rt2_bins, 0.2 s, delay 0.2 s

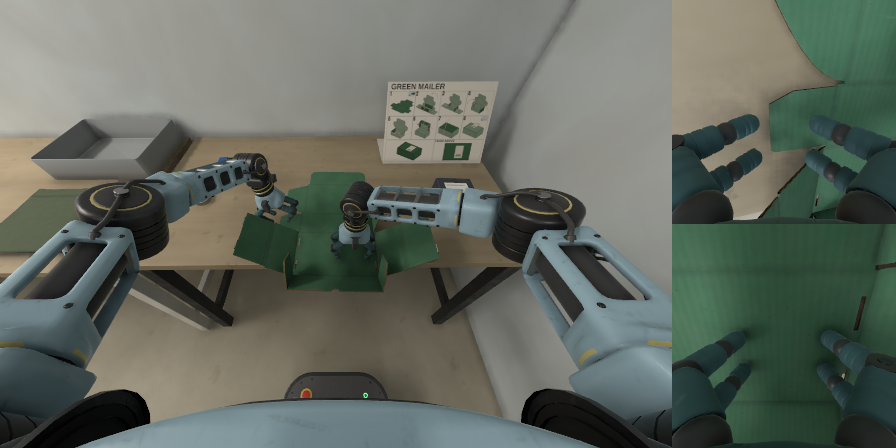R 483 -50 15, 0 0 -100, -2 -100 0, 70, tips 19 -43 128, 19 43 129, -19 43 129, -19 -43 129. L 604 179 20, -1 -20 -98, -2 -98 20, 40, tips 19 28 112, 19 -28 112, -19 -28 112, -19 28 112. Base. Head 0 52. Camera 128 0 604, 61 0 -79, 0 -100 0

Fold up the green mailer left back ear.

0 128 128 128 128 128 128 99 128 128 128 128 128 128 128 128 128 128 128 128 128 128 128 128 128 128 164 128 128 128 128 128 128 128 128 128 128 128 128 128 128 128 128 128
